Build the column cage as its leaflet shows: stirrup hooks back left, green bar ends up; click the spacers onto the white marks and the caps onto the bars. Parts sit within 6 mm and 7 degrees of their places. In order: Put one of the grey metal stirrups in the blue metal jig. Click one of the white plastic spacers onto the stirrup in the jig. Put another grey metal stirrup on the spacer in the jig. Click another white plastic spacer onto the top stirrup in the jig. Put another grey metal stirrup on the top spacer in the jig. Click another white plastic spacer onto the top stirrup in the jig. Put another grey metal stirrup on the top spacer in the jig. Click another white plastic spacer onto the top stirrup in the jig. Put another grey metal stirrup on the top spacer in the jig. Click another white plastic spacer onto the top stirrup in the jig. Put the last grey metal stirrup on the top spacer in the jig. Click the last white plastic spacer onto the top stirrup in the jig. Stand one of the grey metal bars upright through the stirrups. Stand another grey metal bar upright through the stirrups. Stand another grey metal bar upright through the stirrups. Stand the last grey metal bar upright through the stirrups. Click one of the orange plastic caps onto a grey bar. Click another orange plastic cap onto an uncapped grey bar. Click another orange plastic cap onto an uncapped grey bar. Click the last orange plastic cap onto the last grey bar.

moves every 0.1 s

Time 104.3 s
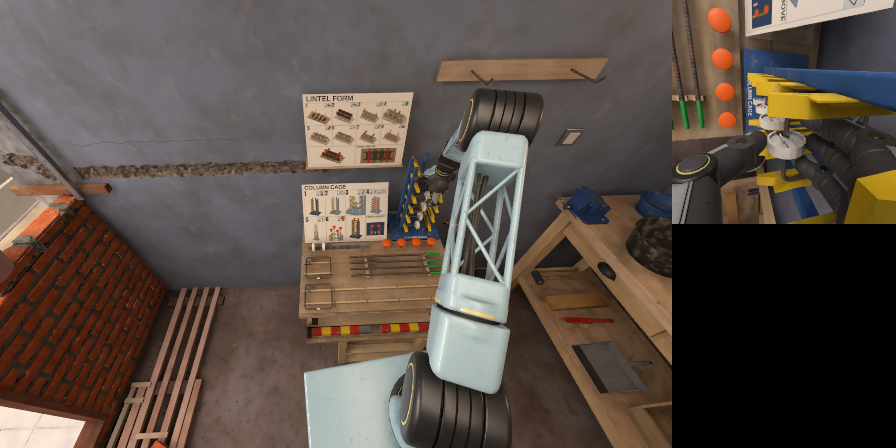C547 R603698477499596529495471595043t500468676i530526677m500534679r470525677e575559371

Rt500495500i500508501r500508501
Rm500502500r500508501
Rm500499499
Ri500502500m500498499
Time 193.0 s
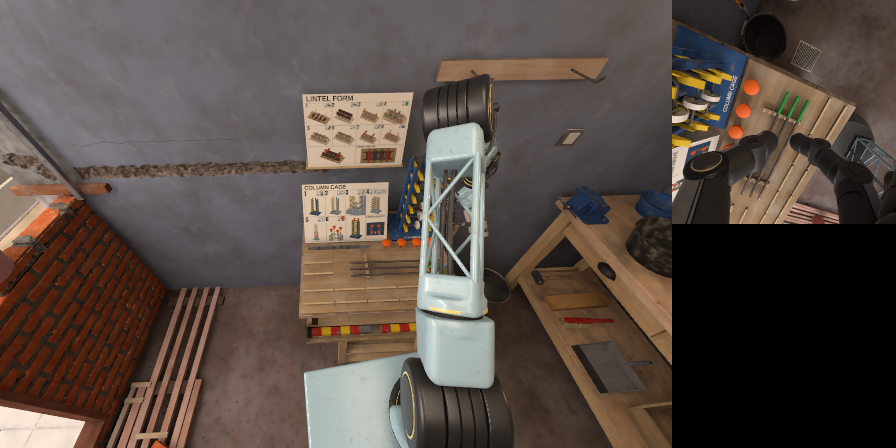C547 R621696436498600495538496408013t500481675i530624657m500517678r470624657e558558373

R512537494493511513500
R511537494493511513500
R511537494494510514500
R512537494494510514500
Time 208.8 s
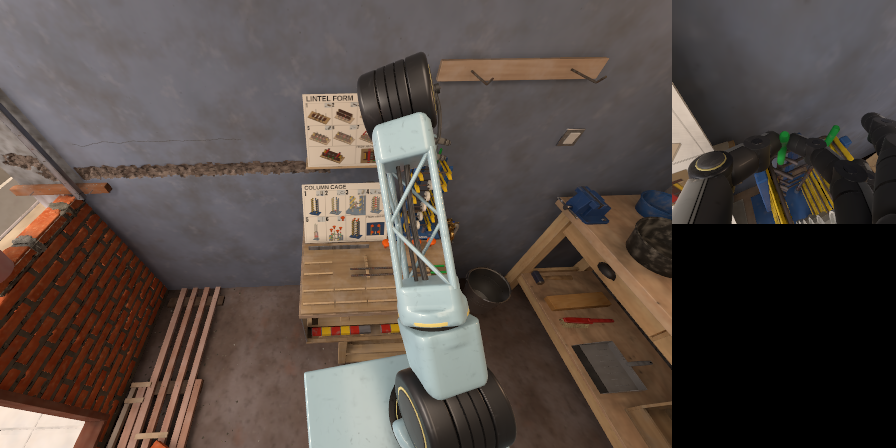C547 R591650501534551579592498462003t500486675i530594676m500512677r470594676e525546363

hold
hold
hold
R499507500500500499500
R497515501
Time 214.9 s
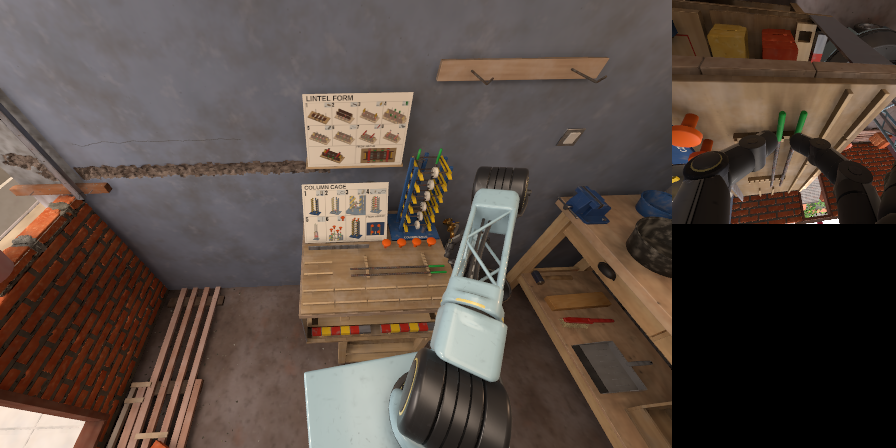C547 R628747426451586482510486402013t500480676i530625657m500517678r470625657e601609379

R499511501
hold
hold
R494508497
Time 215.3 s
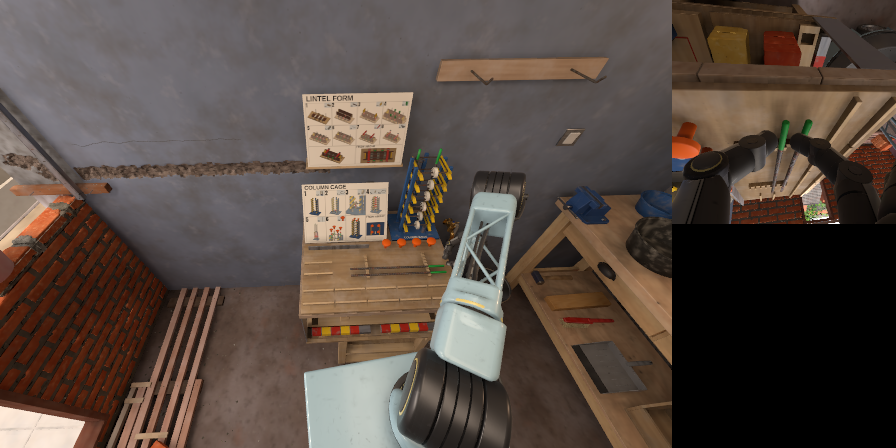C547 R628750427452586483510486401013t500480676i530625657m500517678r470625657e602611380

R489517495
R487521495
R489516497
R493509498
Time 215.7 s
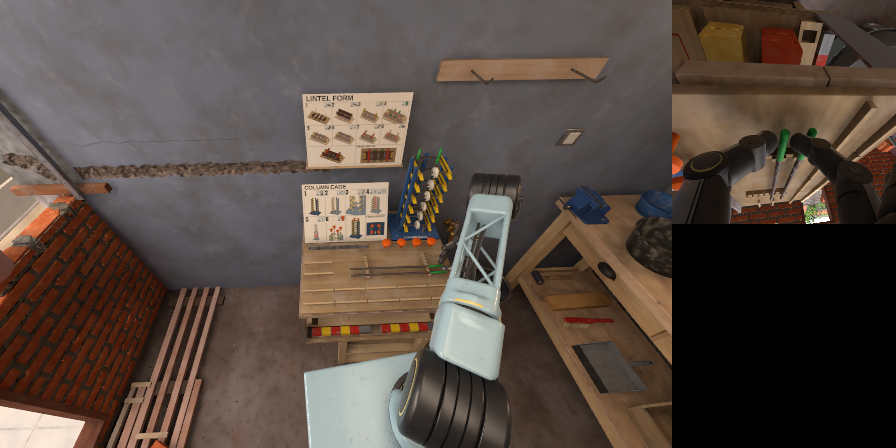C547 R624757425452586483510486402013t500480676i530625657m500517678r470625657e600614381

R498503499
R500500499499501500500
Rt500502500m500499500
R500500500500500500500t500505500m500495500
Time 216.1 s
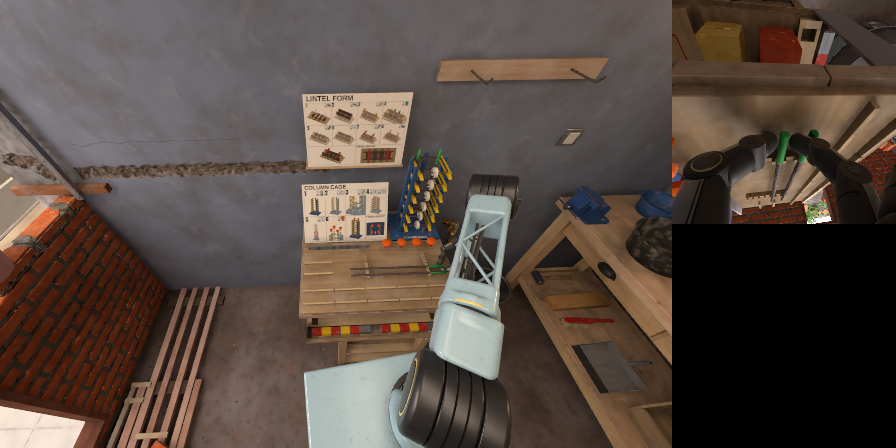C547 R623758424452586482509485402012t500481676i530625657m500516678r470625657e600614381

hold
R500500500t500505500m500495500
Rt500505498i500499501m500491497r500499501
Rt500517492i500495504m500473486r500494505
Rt500528484i500493506m500458472r500493506
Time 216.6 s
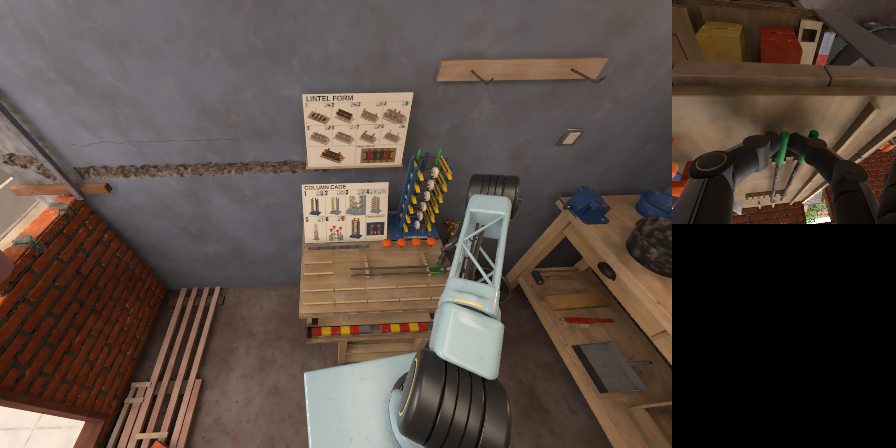C547 R623758425452586483510486402005t500485676i530623658m500512678r470624658e600614381

Rt500531482i500493506m500455468r500493506
Rt500531482i500492506m500454468r500492506
Ri500492506m500454469r500492506
Rt500530483i500492506r500492506
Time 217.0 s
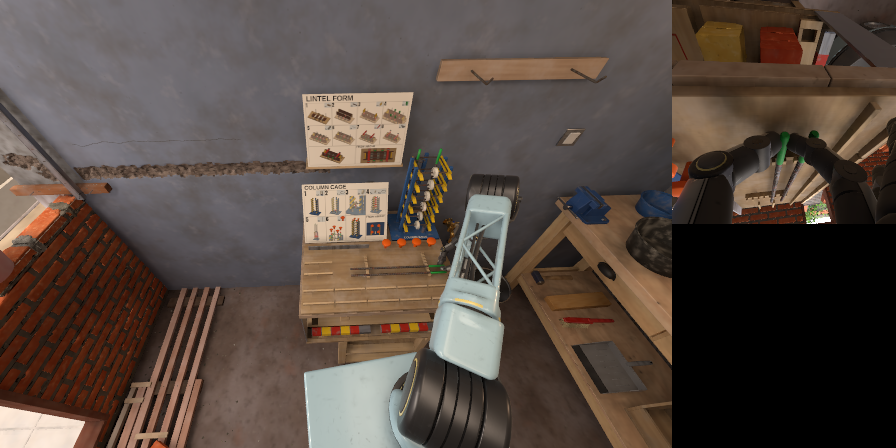C547 R623758424452586483510486402003t500486675i530614666m500512677r470614666e600614381

Ri500492505r500492505
Ri500492505r500492505
Ri500494504r500492505
R499498500500500499500i500493504r500492504
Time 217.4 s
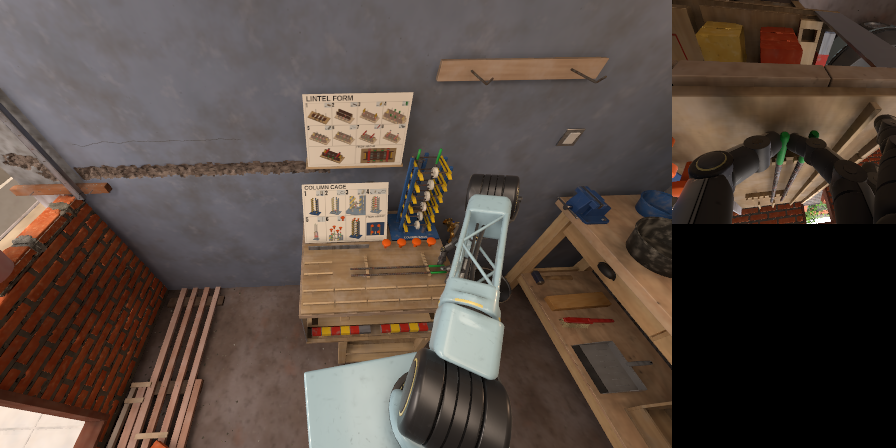C547 R623758424452586483510486402003t500486675i530605672m500512677r470605672e600614381

R499494500501500498500
R498487500501500496500i500498501r500496502
R498480500501500493500i500498501r500495502
R496470499501500491500
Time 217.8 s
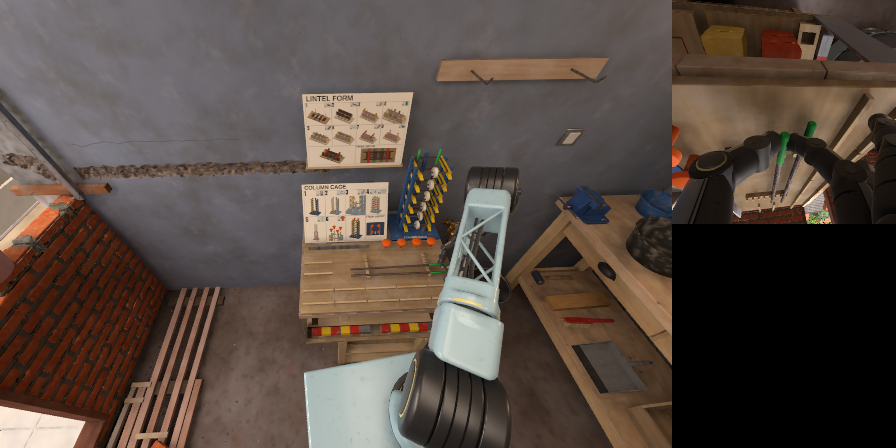C547 R623754424457589484509486401003t500486675i530601674m500512677r470598675e596607382

R494461499501500489500
R490452500502500487500
R487447500502499486500
R485444499502499485500e451437491
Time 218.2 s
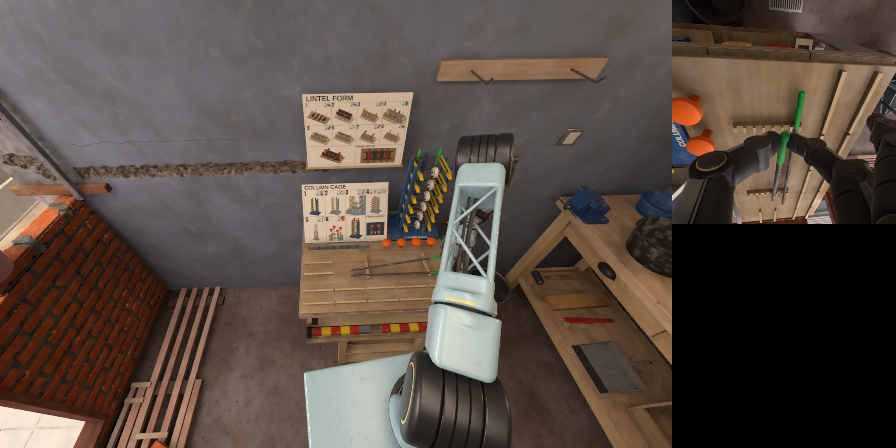C547 R620736424473595487507488401003t500486675i530599675m500512677r470595676e581583381

R484445498502499485500e449442488
R483446499502499485500e446448486
R482448499502499485500e443454484
R480449500502498484500e441458482
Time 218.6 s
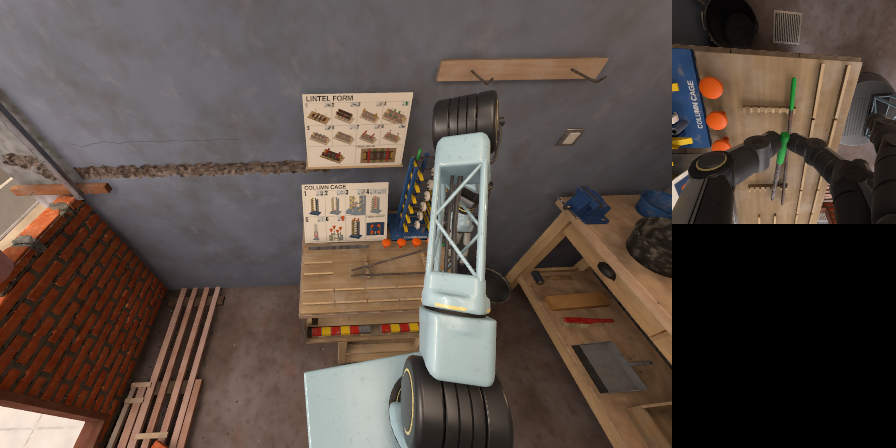C547 R613714424493599491505491401003t500486675i530599675m500512677r470595676e560561375

R479451499502498484500
R478454499503498485500e446465476
R477459498504497486500e451469474
R477463498504496487500
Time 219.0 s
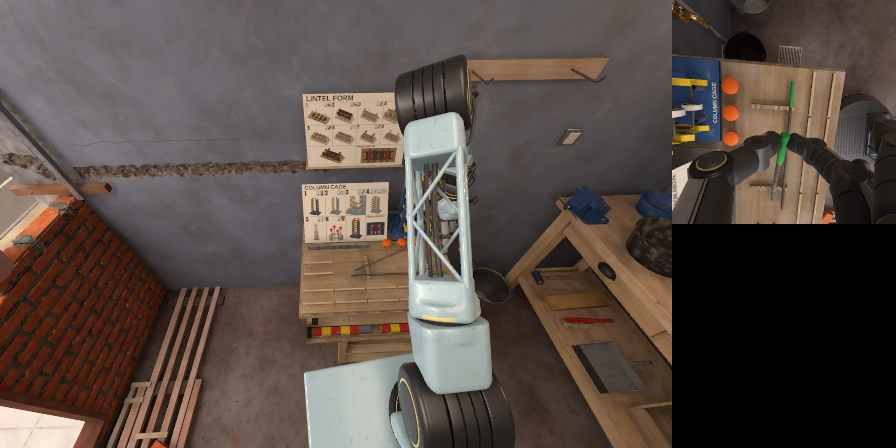C547 R605695423515599497507496400003t500486675i530599675m500512677r470595676e539545365

R477466498504495488500
R476469499505495488500
R477473499505495489500
R477476498504496489500
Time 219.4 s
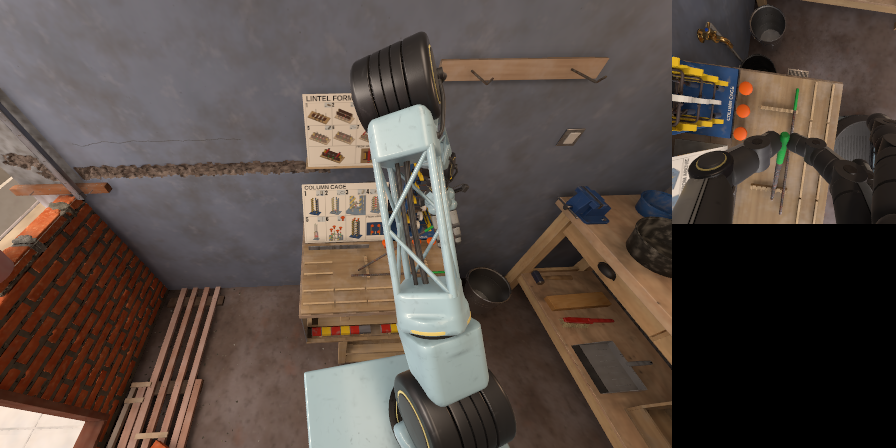C547 R596682423530595506514501401003t500486675i530599675m500512677r470595676e520537354

R477477499504496489500
R475479498504495490500
R474480498504495490500
R474481498503495490500
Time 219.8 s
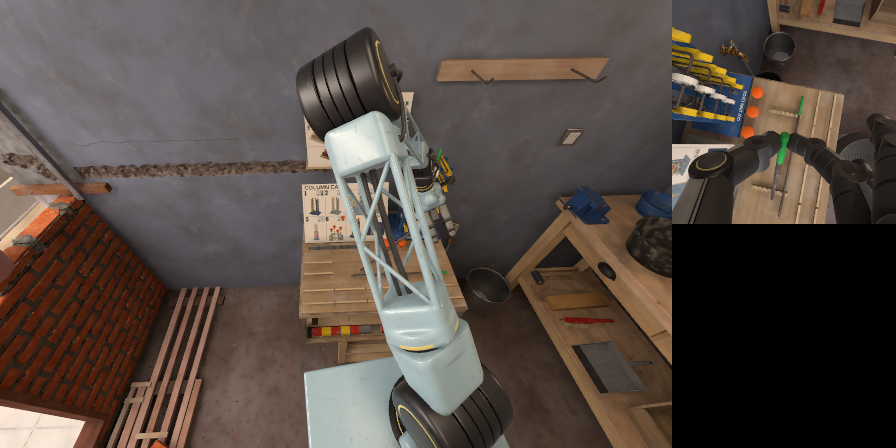C547 R588674422541590513520505402003t500486675i530599675m500512677r470595676e502535344

R473483498503495490500
R472484498503495490500
R471485498503495490500
R469486498503495490500
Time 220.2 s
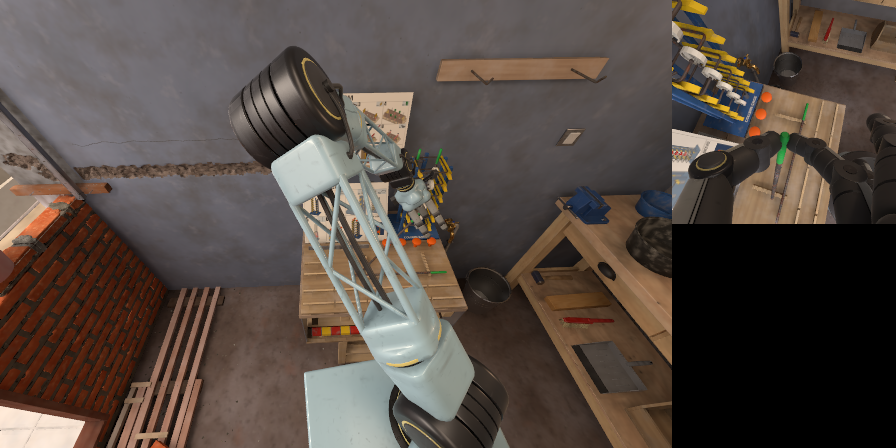C547 R575666422553582522529506405003t500486675i530599675m500512677r470595676e482539334

R467487498503494490500
R466488497502494489500e451522470
R463488497502494489500
R459488499503493488500
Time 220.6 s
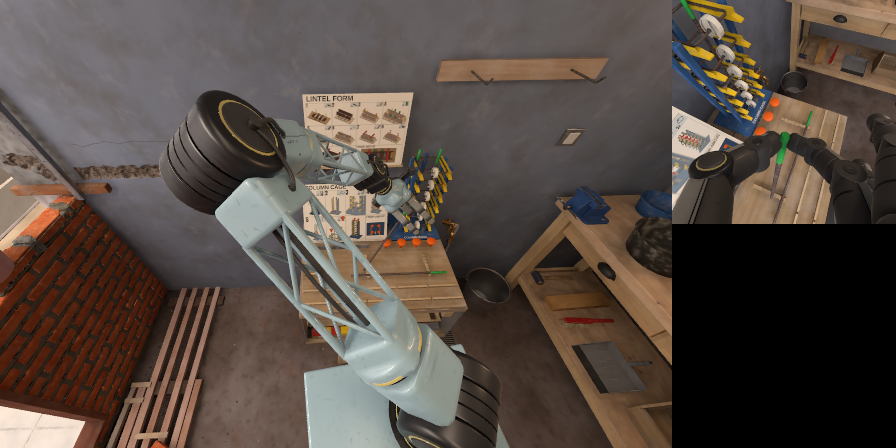C547 R563661421561574529537505407003t500486675i530599675m500512677r470595676e462547321

R456487499503493487500
R454485500502492486500
R456484502502491487500
R463482505502491489500e465539464
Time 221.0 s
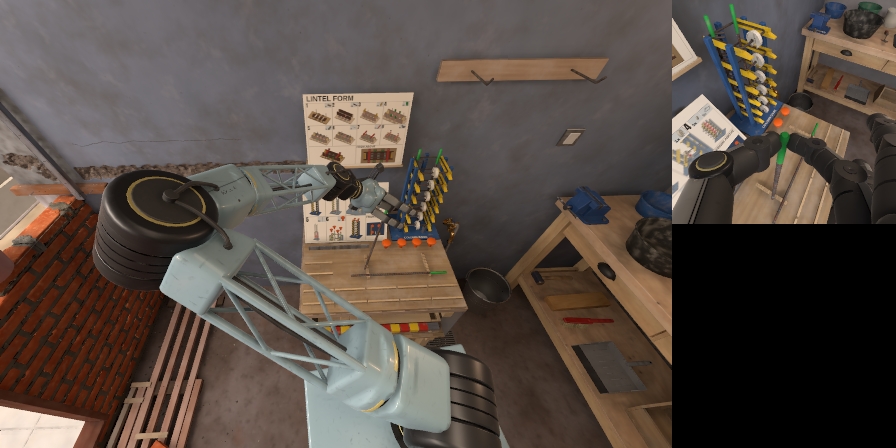C547 R543654421570559540550500413003t500486675i530599675m500512677r470595676e443563303

R473479508501492490500e472536472
R483476511501493492500e481527481
R493472514501493495500e491514490
R503467516501493498500e502496498
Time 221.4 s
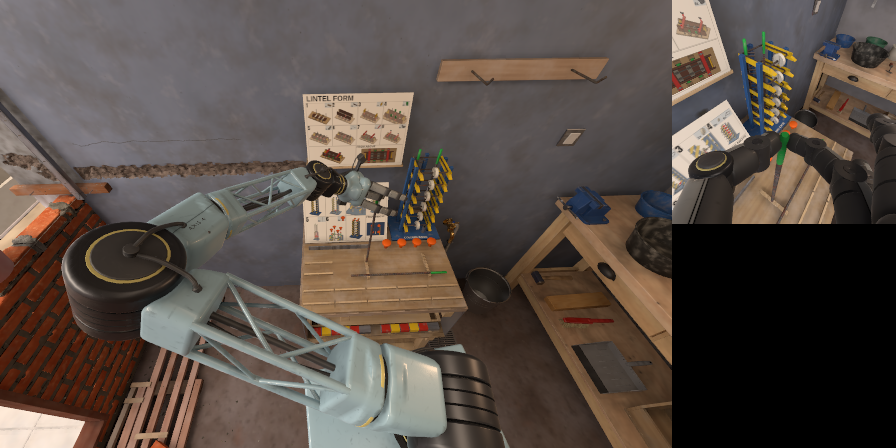C547 R535644426571551548558495419003t500486675i530599675m500512677r470595676e435573294

R510462519500493499500
R514459521500493499500
R517455522501493500500
R518453523501493500500
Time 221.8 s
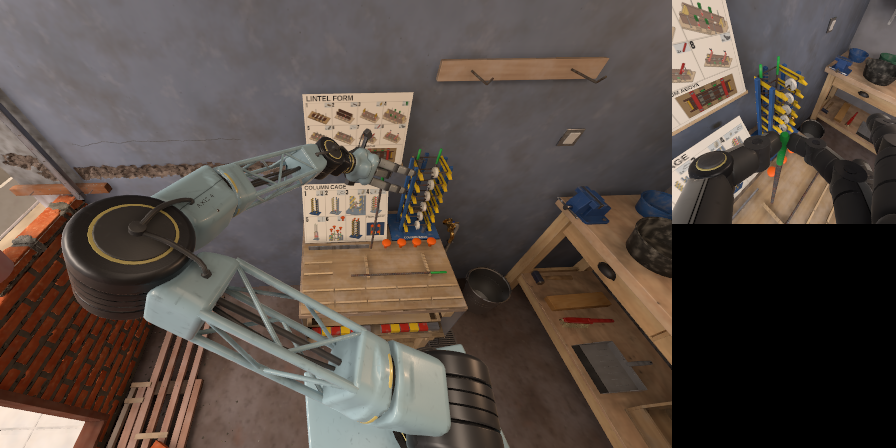C547 R539627434567550555566494425003t500486675i530599675m500512677r470595676e441562297

R518451523501494500500
R517451524501494499500
R516450523501493499500
R517450522501493499500e536461505
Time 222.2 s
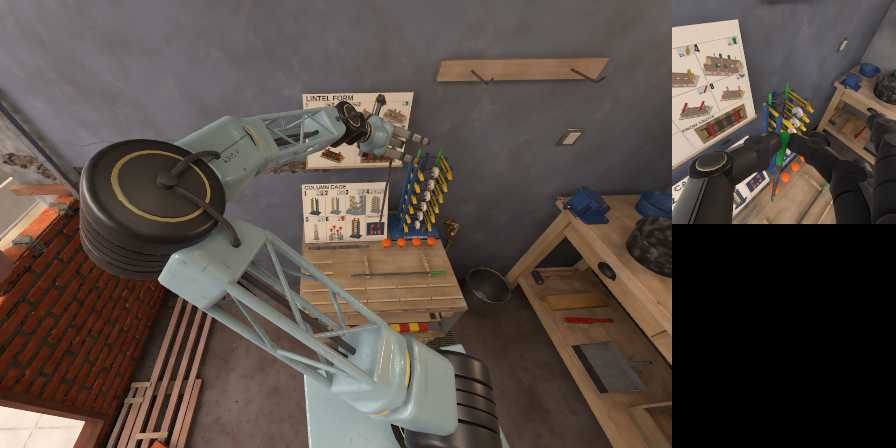C547 R546607444562549561572494431003t500486675i530599675m500512677r470595676e454546301

R517450522501493500500
R516450522502494500500
R515450522502495499500
R514451521
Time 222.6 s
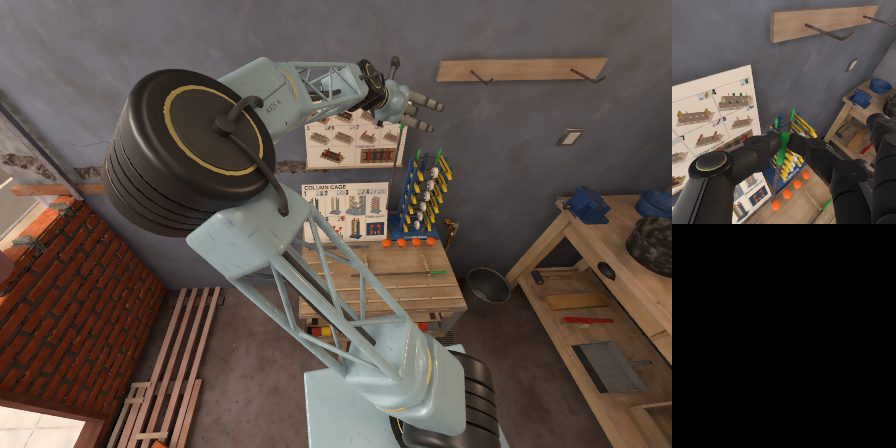C547 R552587454557548567578495438003t500486675i530599675m500512677r470595676e468533303

R515452521502498499500
R517454521502498499500
R519456520502499499500
R521460519502499499500
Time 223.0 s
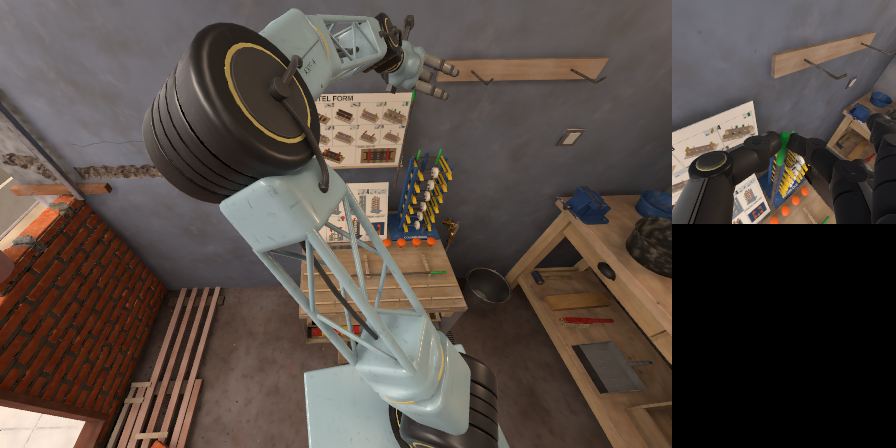C547 R558570461556547569579494439003t500486675i530599675m500512677r470595676e478527307

R524464519502500499500e524491514
R526467517502500498500e525492515
R528471516e524493515
R529476515502499499500
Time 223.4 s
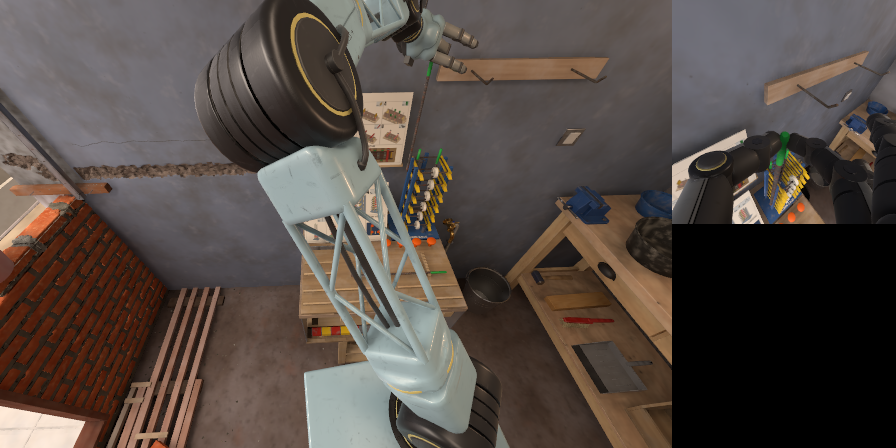C547 R568556469557544569579494439003t500486675i530599675m500512677r470595676e488524314

R530480514502499499500
R530485512502500499500
R527489511502500499500
R525492509
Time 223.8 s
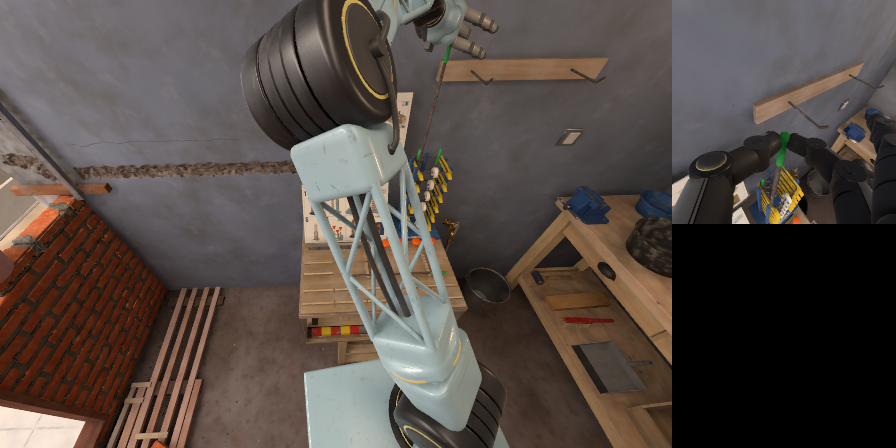C547 R582548475557542570579494439003t500486675i530599675m500512677r470595676e497522320

R523494507
R520496505
R516497504501500499500
R511498503
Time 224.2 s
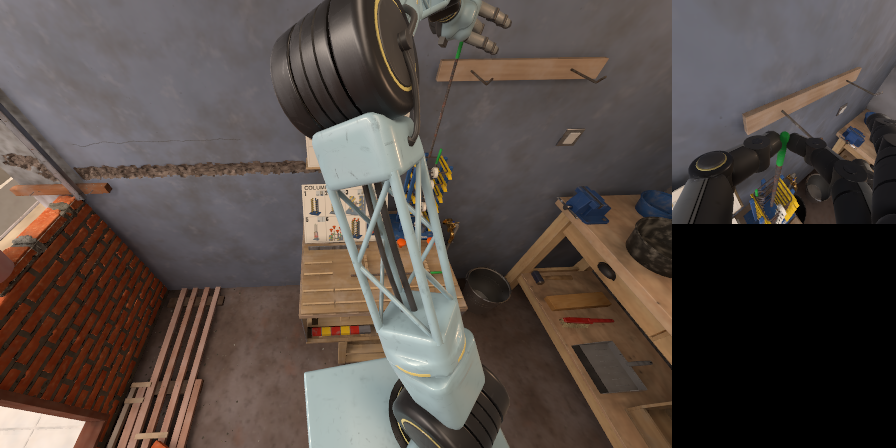C547 R590546478558541570579494439003t500486675i530599675m500512677r470595676e502522324

R508499501
R506499500501500500500
R503500500
hold
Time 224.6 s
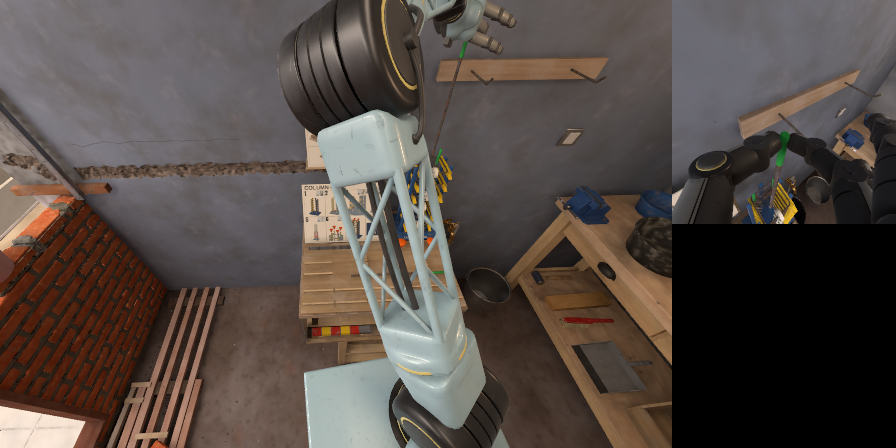C547 R593546479558541571579495439003t500486675i530599675m500512677r470595676e504522325

hold
R500499500
hold
hold
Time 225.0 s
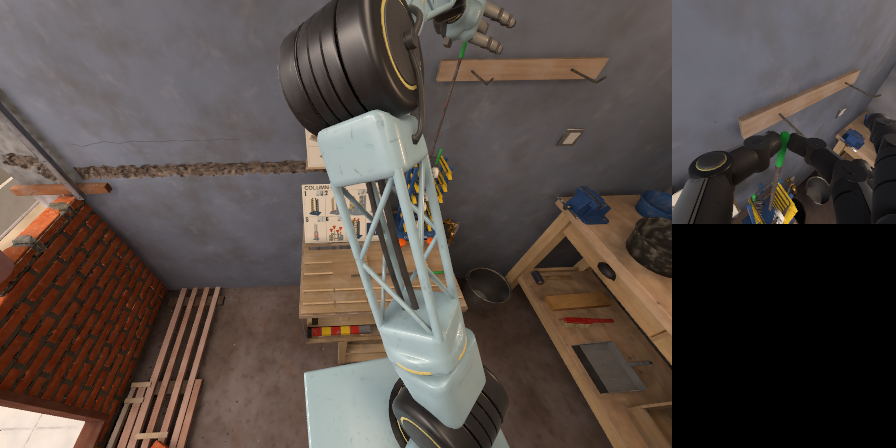C547 R593546479558541571579495439003t500486675i530599675m500512677r470595676e504522325

R500500500
R501502501
R502505502
R503510503500499500500
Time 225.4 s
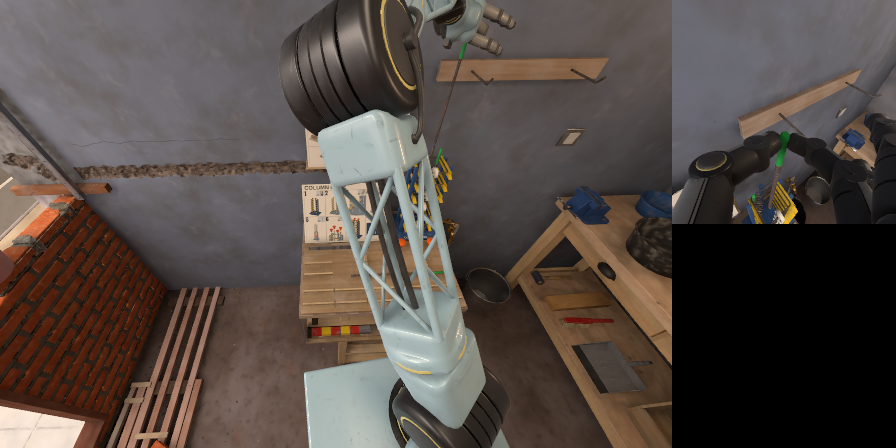C547 R593547479558541571579495439003t500486675i530599675m500512677r470595676e504522326

R503517503
R504524503
R504532505500500499500
R504540505
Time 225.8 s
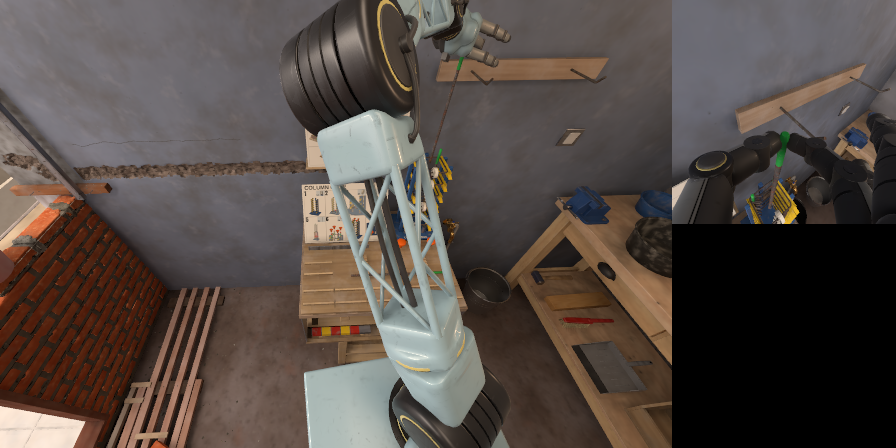C547 R595555481557541571579494439003t500486675i530599675m500512677r470595676e503524329

R503547505
R503552504
R504556503
R505557502
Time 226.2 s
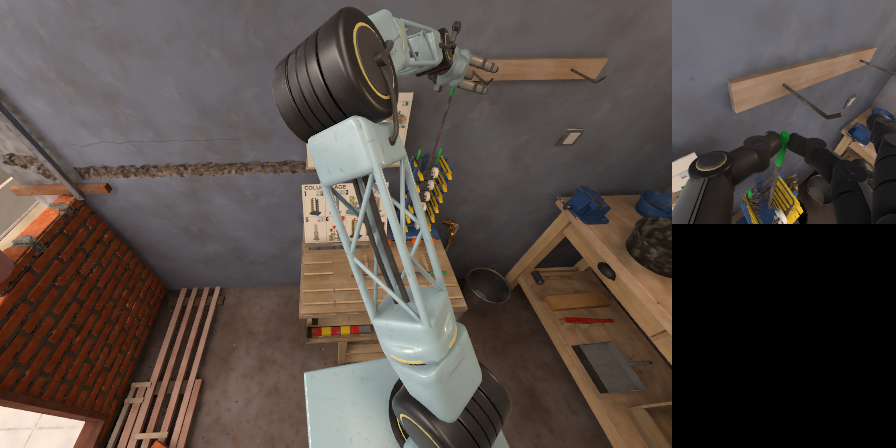C547 R596578483558540571579494439003t500486675i530599675m500512677r470595676e499530335

R505558502499500500500
R506557501499500501500
R507557501498500501500
R509557501498500502500
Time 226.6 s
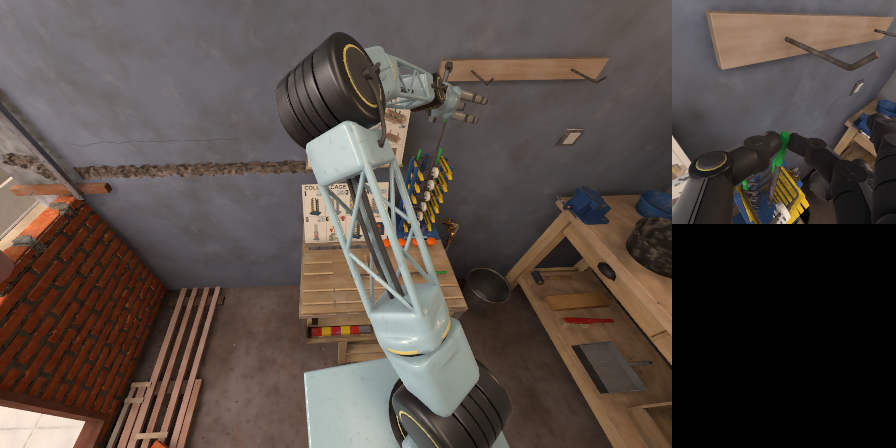C547 R599599484557541571579494439003t500486675i530599675m500512677r470595676e498537344

R511557501498500502500
R512555500498500502500
R512552500497500502500
R512547499497500502500
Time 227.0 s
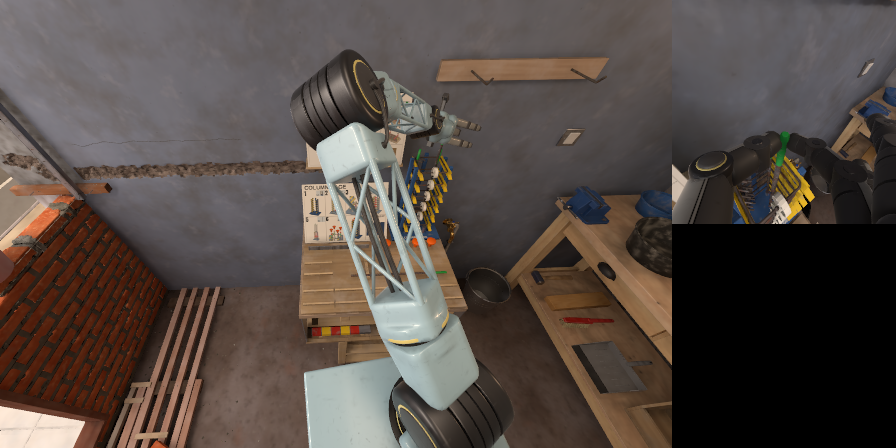C547 R603625484556545569579494439003t500486675i530599675m500512677r470595676e502544353

R511542499497500502500
R509534499498500502500
R506525500e508509511
R504517500499500501500e505507508
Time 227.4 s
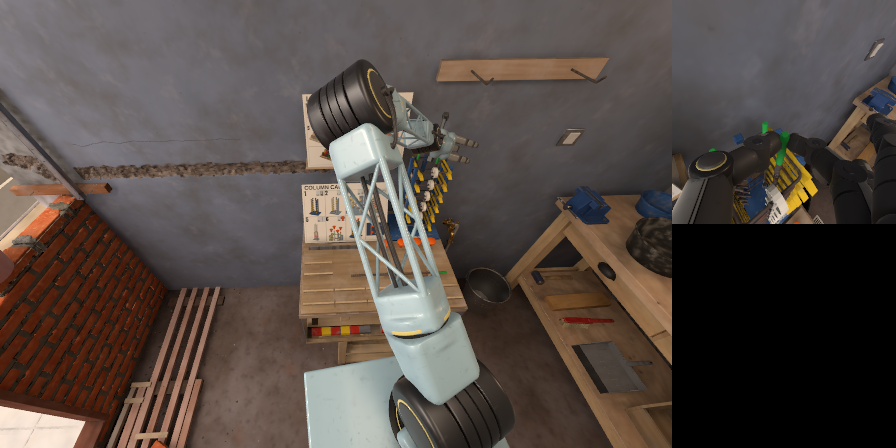C547 R607641484556548568579494439003t500486675i530599675m500512677r470595676e506549360

R503510499e504504505
R502505499e503501502
Re501500501
Rt500530484i500499500m500454468
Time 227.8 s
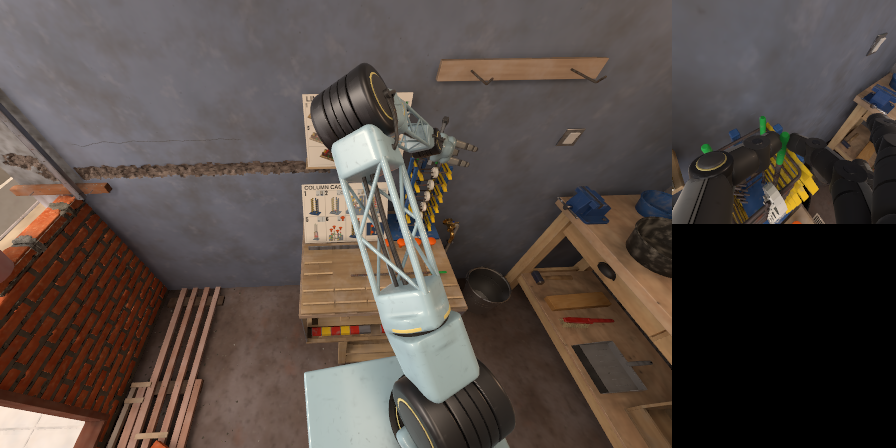C547 R608644484555549567579493439003t500486675i530599675m500512677r470595676e507550361

hold
hold
R501499499i500497501
R501499498499500500500
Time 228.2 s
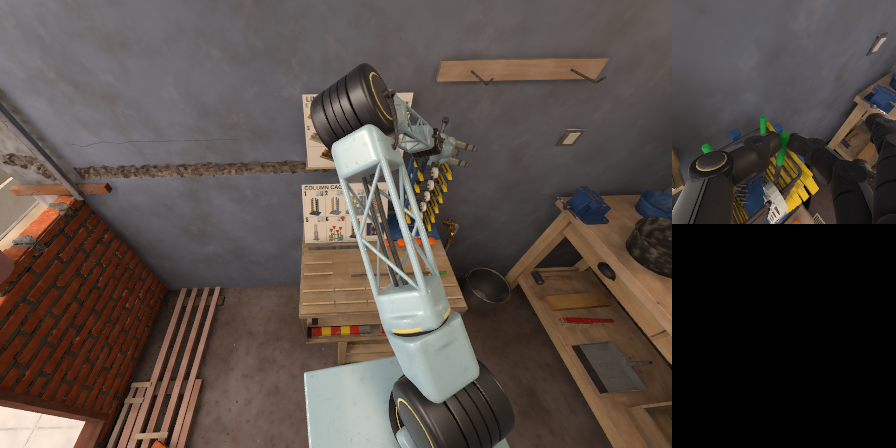C547 R608644484555549567579493439003t500486675i530598675m500512677r470595676e507550361

R503499496
R504499496498500500500
R505501495
R505502495498500499500
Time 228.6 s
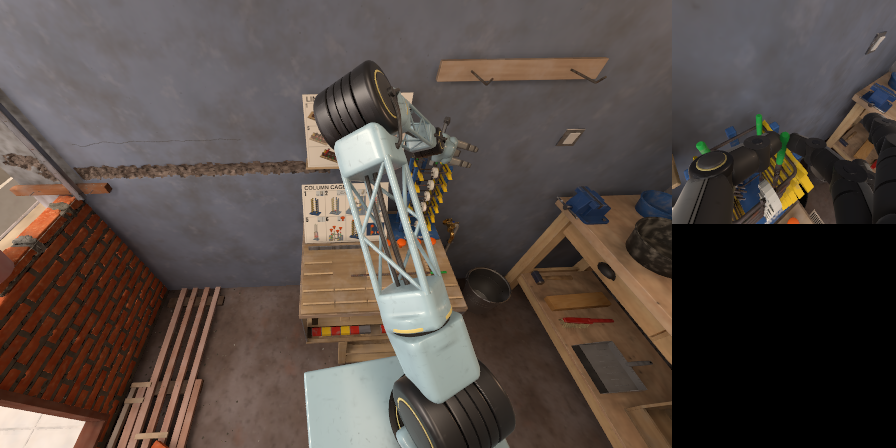C547 R610644483555551566579492440003t500486675i530596676m500512677r470595676e509549361

R505504495498500499500
R504504496
R504506497499500500500
R502507498
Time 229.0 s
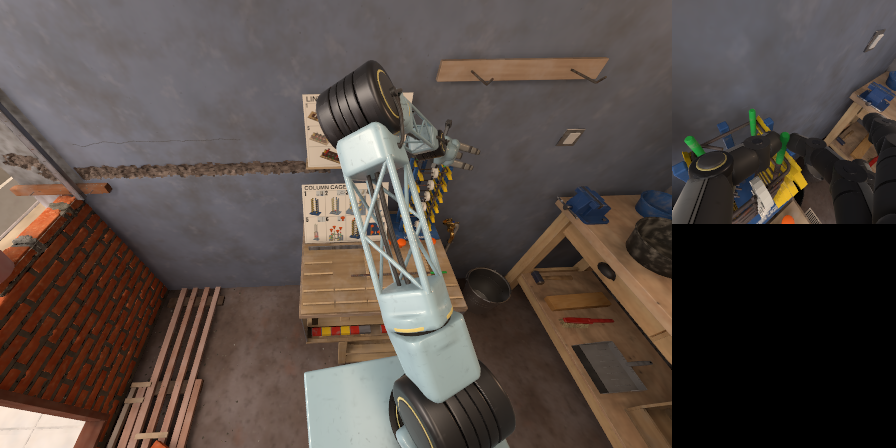C547 R611647481556552565579490440003t500486675i530596676m500512677r470595676e510549361

R500506499
R499505500
R500503499
R500502499
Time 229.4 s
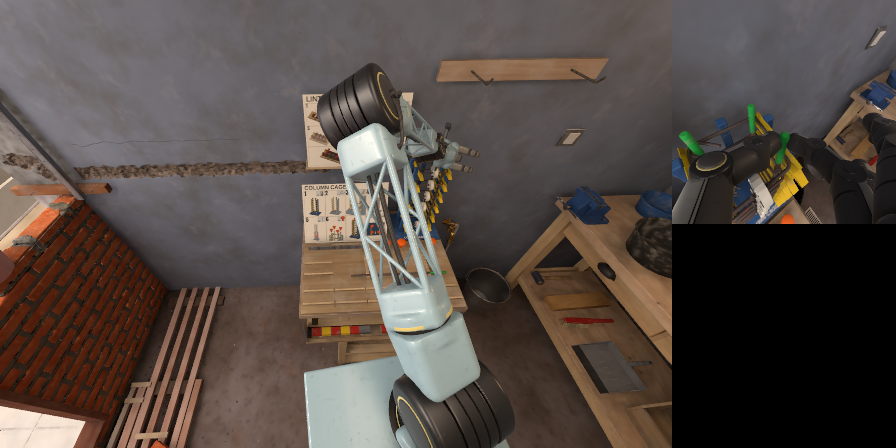C547 R612649481556552565579490440003t500486675i530596676m500512677r470595676e510550362

hold
hold
hold
R502508498501500501500
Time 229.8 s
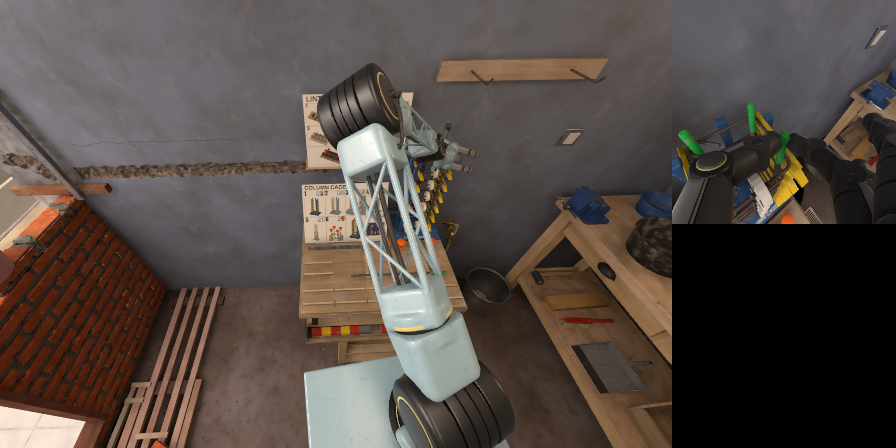C547 R612649481556552565579490440003t500486675i530596676m500512677r470595676e510550362

R503516497502500502500e502507506
R504520496e503509508
R503518497501500501500t500523489m500463478
R502511497t500508497m500486494
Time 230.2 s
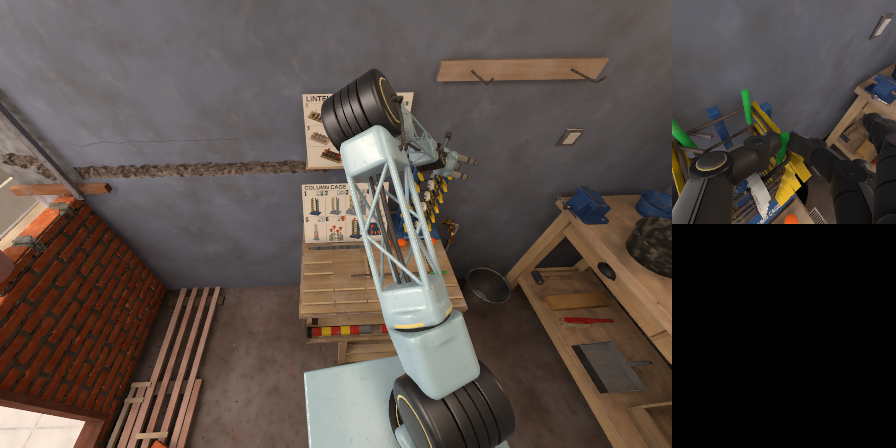C547 R613657480555552566579493439003t500486675i530596676m500512677r470595676e511553365

Rt500499500m500500501
Rm500501500
Rt500500499
Rt500500499m500500499
Rt500498499m500502499
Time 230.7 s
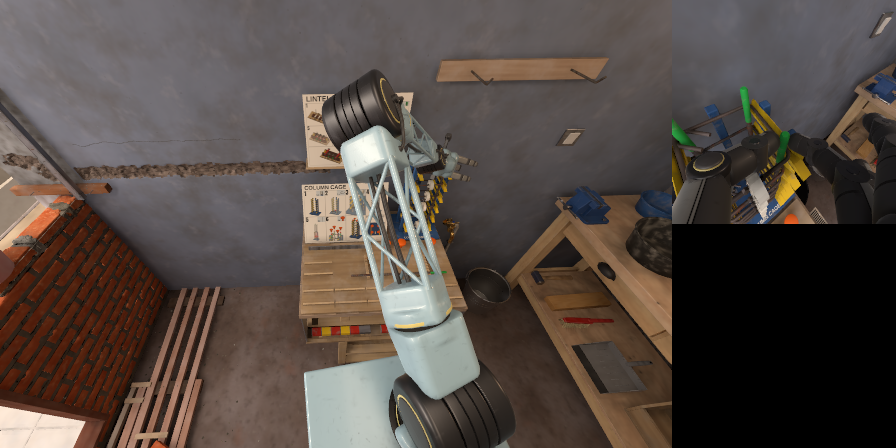C547 R613658480555552566579493440008t500483675i530596676m500515678r470595676e511553366

Rt500494500i500510495m500506499r500510495
Rt500493501i500519489m500507500r500519489
Rt500495501i500520488m500504501r500520488
Rt500498501i500516489r500519487
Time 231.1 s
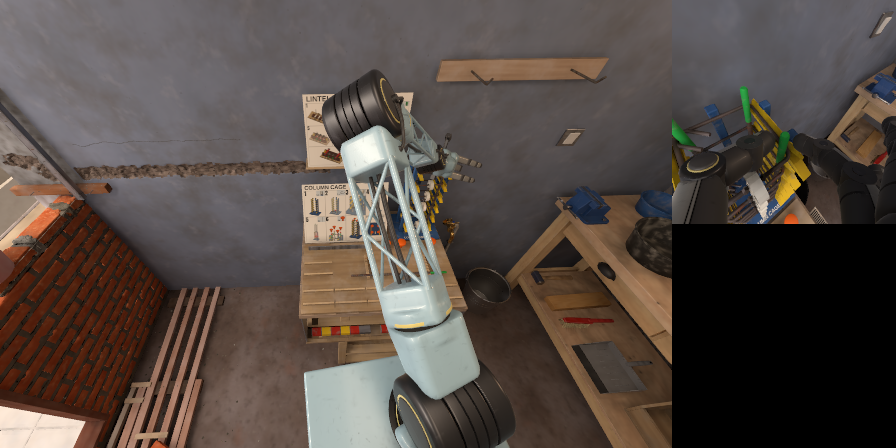C547 R613658480555552566579493440019t500478675i530611667m500520678r470610668e512553366

Ri500512491r500513491
Ri500508493r500509493
Ri500505496
hold
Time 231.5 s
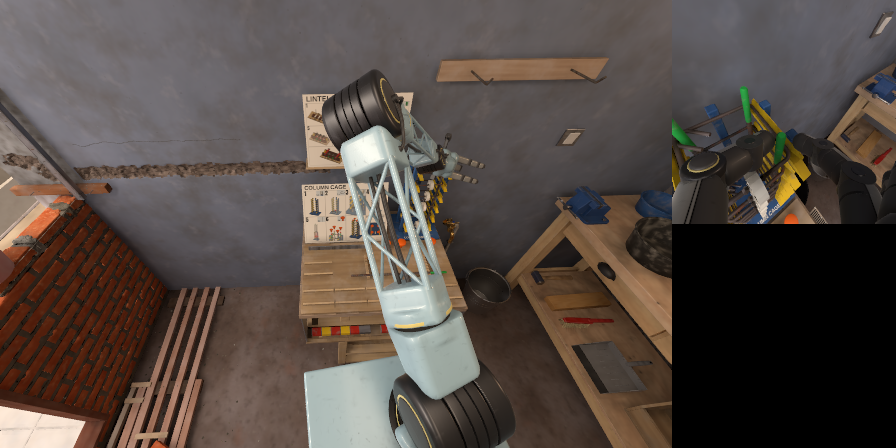C547 R613658480555552566579493440020t500477676i530623658m500520678r470624658e512553366

Ri500501499
hold
hold
R494488492i500504496
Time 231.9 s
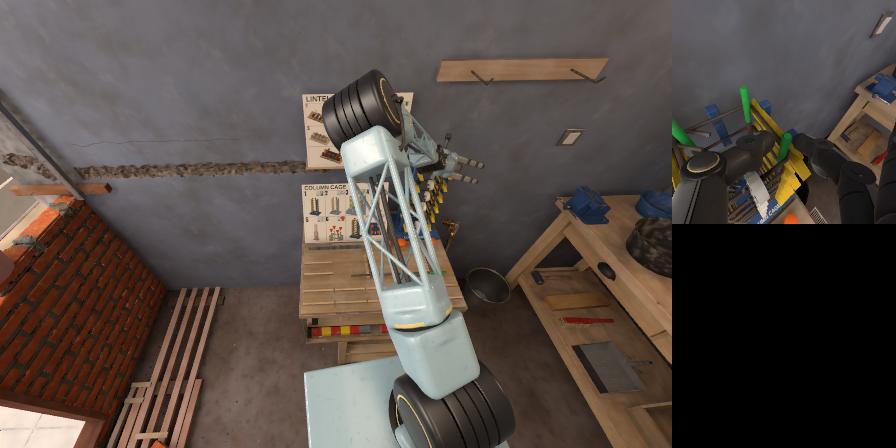C547 R613657479555552566579493440020t500477676i530621661m500520678r470624657e512553365

R488478483500500501500t500502500i500504496m500498500
R488476471497502503500t500503499i500504496m500496499
R494484462493503506500t500508497i500501499m500488495r500496504
R498492454489505509500t500501500i500504496m500499500r500501500
